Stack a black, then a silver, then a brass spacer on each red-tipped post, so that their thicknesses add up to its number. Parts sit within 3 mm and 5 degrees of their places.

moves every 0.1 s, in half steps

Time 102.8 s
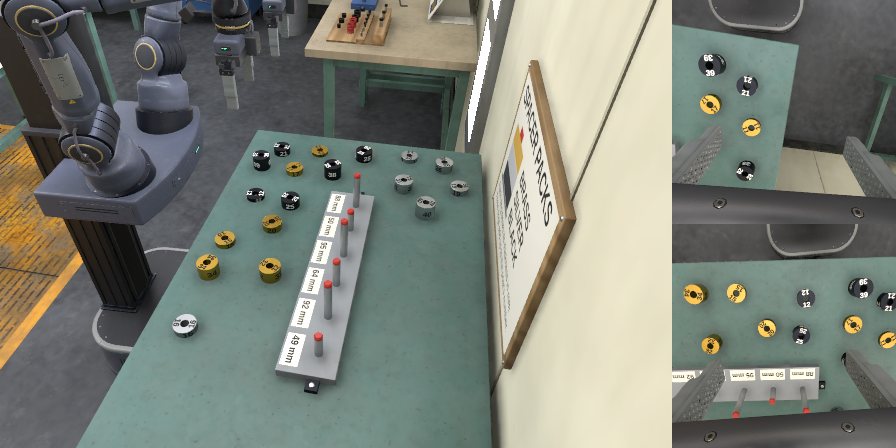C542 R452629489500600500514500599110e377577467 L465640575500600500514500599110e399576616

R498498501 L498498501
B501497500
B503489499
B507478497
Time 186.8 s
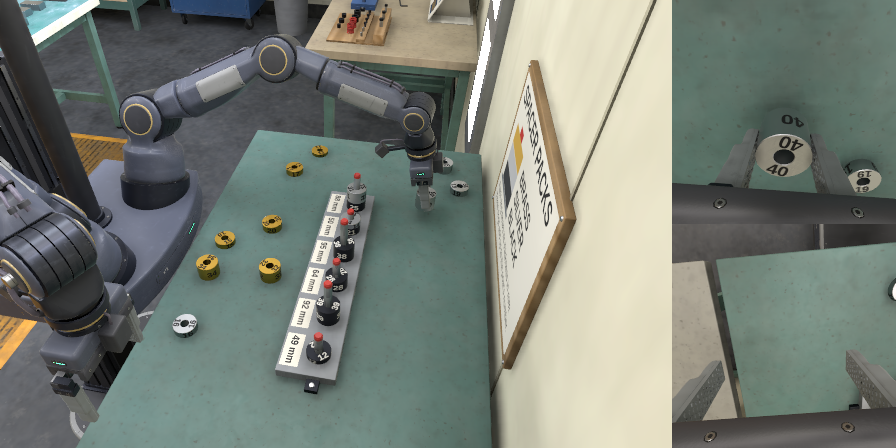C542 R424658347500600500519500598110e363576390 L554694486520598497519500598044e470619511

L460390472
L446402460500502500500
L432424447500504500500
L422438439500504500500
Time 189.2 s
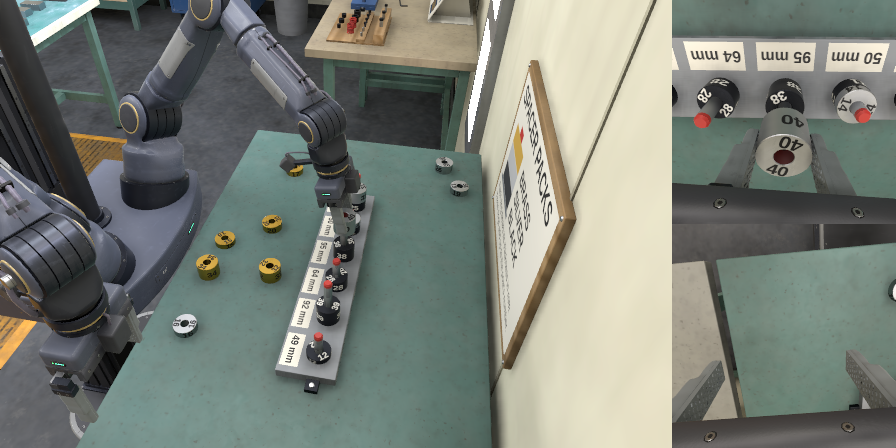C542 R424658347500600500519500598110e363576389 L505682447520598495527500596044e444589502

L499546503
L499538503
L499524503
L499516503500500500520
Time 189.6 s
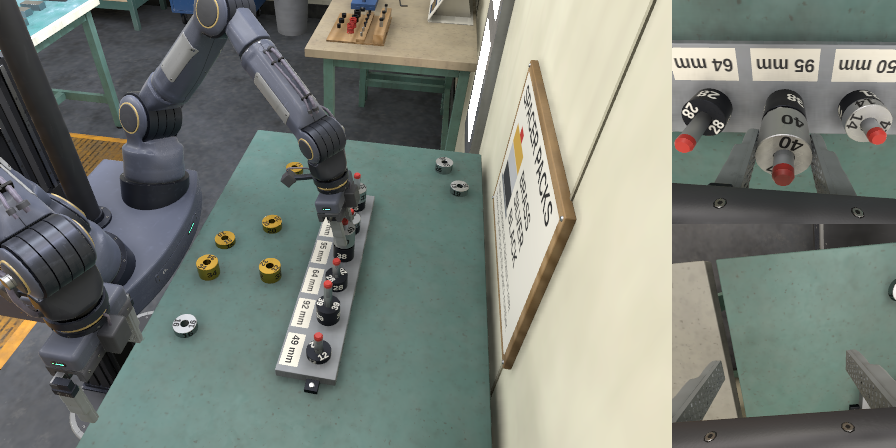C542 R424658347500600500519500598110e363576389 L505689447520598495528500596044e447592500

hold
hold
hold
hold
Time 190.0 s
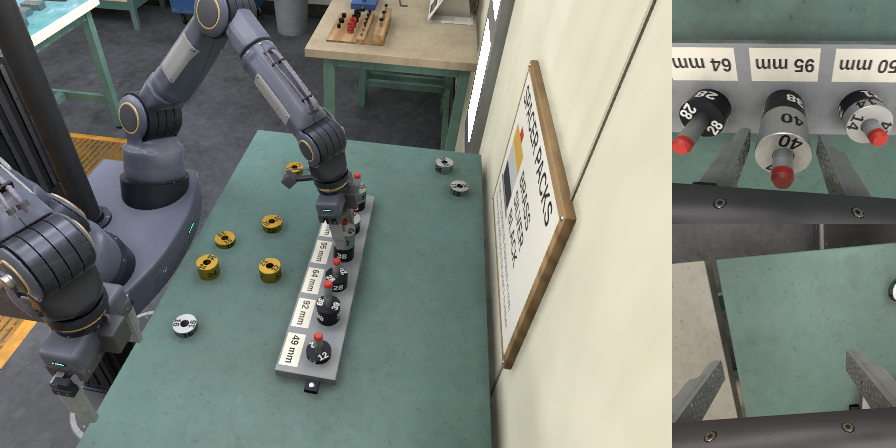C542 R424658347500600500519500598110e363576389 L505690447520598495528500596060e447592500

L498500501
hold
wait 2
L497480502
L496458500
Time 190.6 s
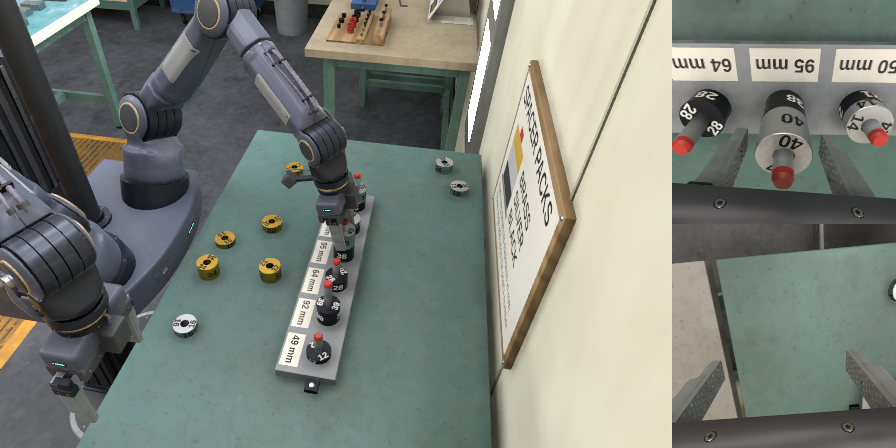C542 R424658347500600500519500598110e363576389 L505689447520598495528500596064e447592500

L488430495500502500500
L478414490
L461418481501504502500
L447440473502506503500
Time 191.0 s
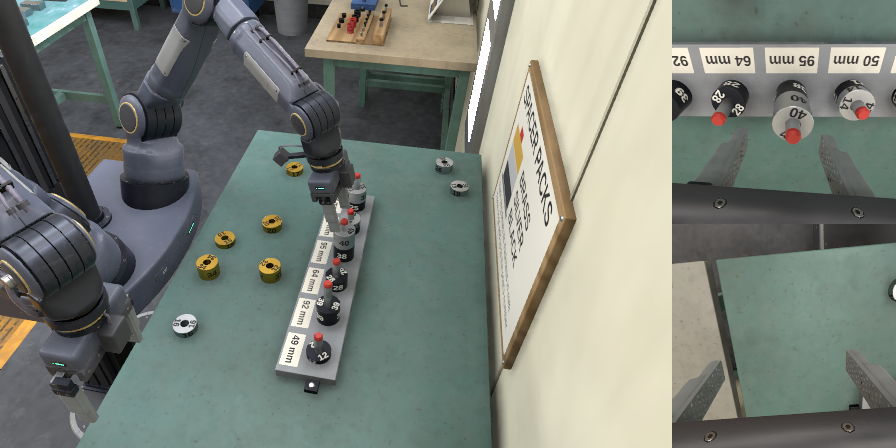C542 R424658347500600500519500598110e363576389 L501674445520598495529500596064e441587502

L428474461501508506500
L415504455501508506500
L412528452503510505500
L412540452503510505500e494504471
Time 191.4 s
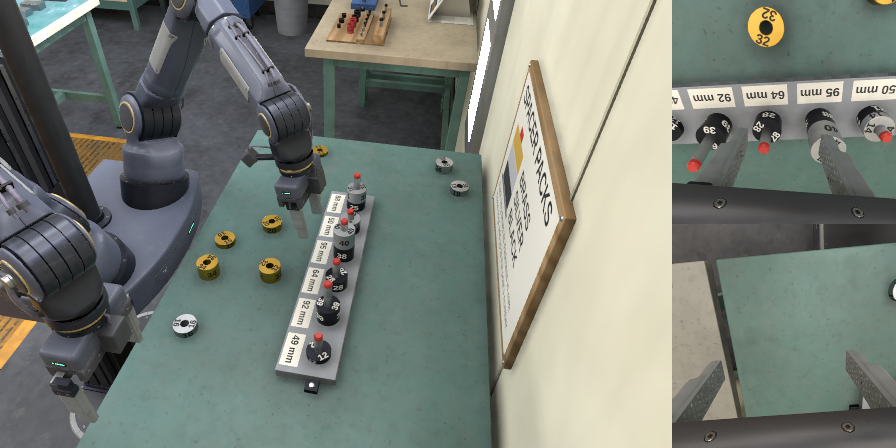C542 R424658347500600500519500598110e363576389 L485673436516599495535499594064e436584499

L412546452502510508500
L413546454502510508500
L409544452502512508500
L409542452504512507500
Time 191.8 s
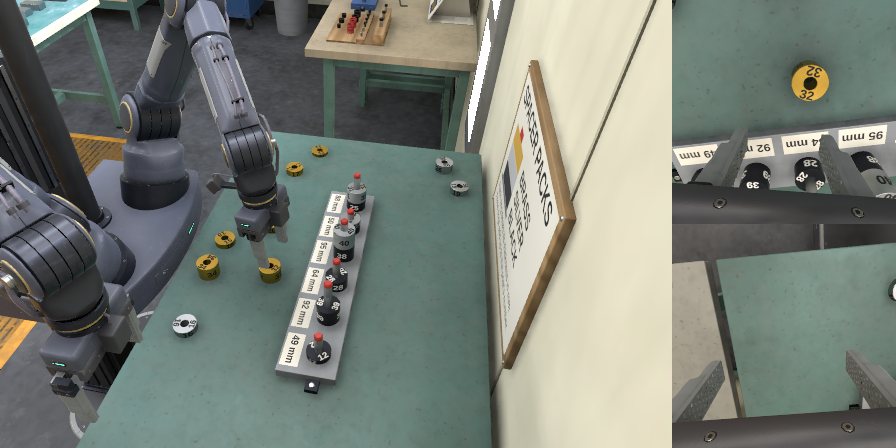C542 R424658347500600500519500598110e363576389 L467682426510599496542499591064e435586491

L409538452504512507500
L408536450502512508500
L409532452502512508500
L409530452502512508500
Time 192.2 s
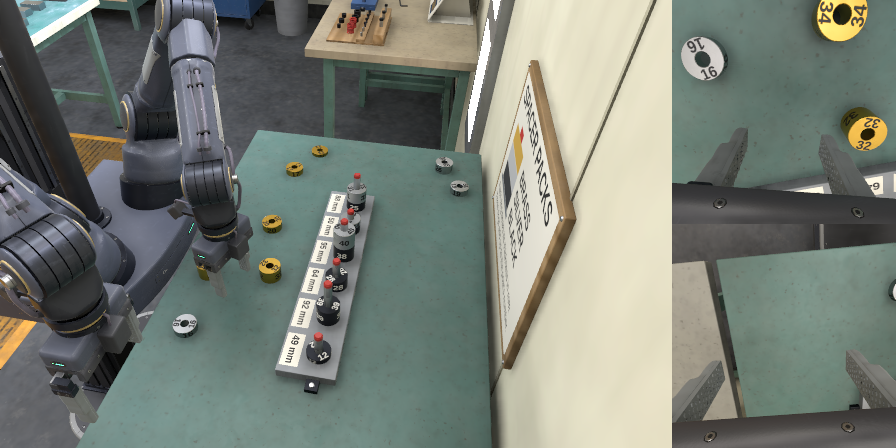C542 R424658347500600500519500598110e363576389 L448690415505600498550499587064e432589480

L409526452501510506500
L410526453501508506500
L423520460500508504500
L446514471501506502500
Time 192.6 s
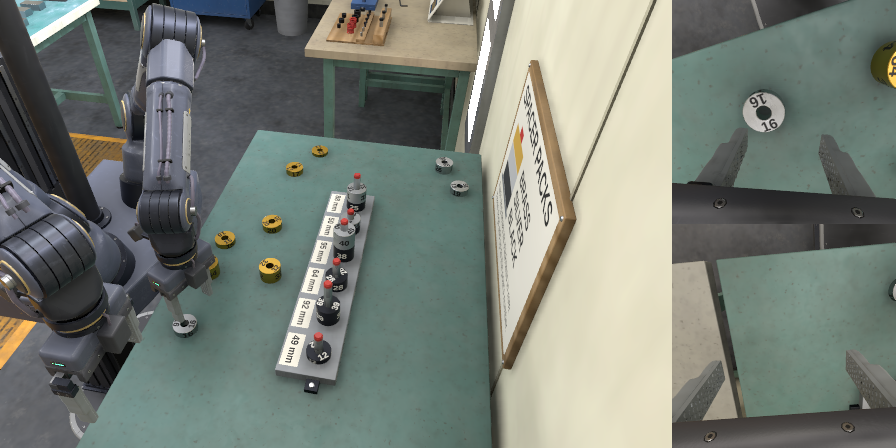C542 R424658346500600500519500598110e363576389 L431696405501600500555500583064e428592470

L470508485
L489502497
hold
hold
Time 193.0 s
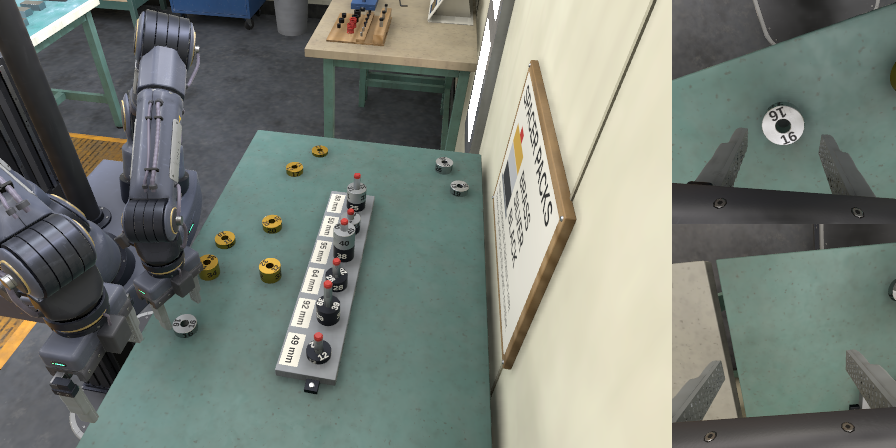C542 R424658347500600500519500598110e363576389 L427697403501600500556499583064e426593467

L498528501
L497554502498500501492
L497558502
L499540503
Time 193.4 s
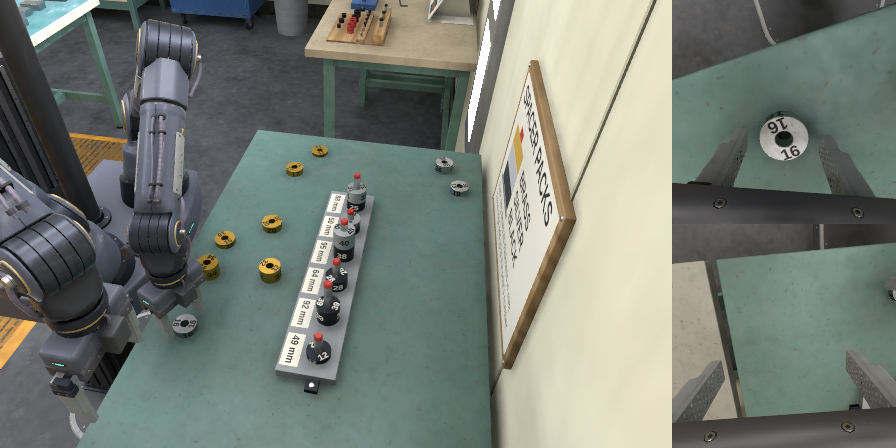C542 R424658346500600500519500598110e363576389 L427705403500600500556500583060e427597464

L499522503500500500500
hold
hold
L498498501500500500469
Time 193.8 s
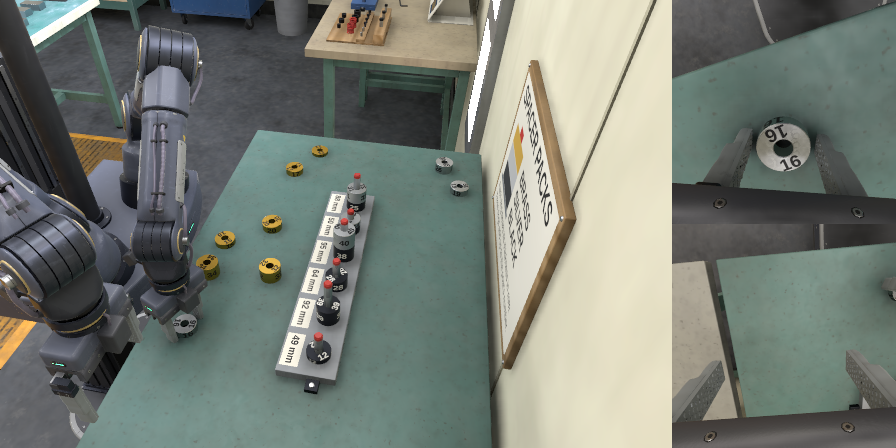C542 R424658347500600500519500598110e363576389 L427708403500600500556500583056e428598462

hold
hold
hold
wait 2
L501484502
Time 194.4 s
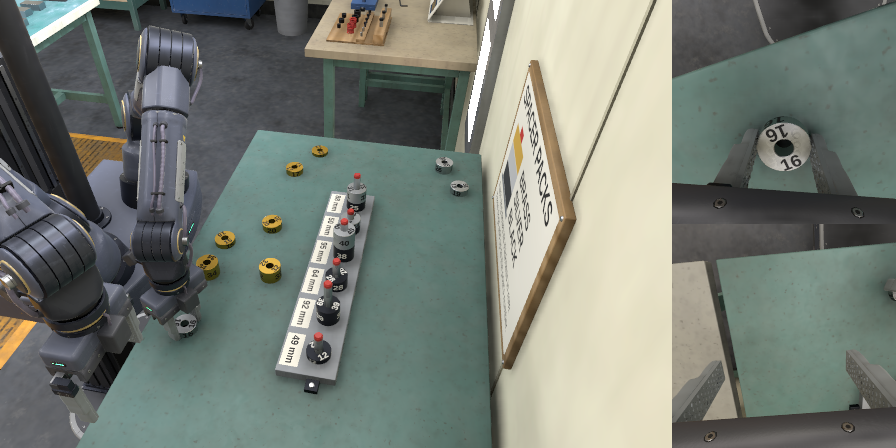C542 R424658347500600500519500598110e363576389 L427708403500600500556500583045e428598462

L508468505
L533456513500498500500
L558452524500494500500
L582454528500492500500
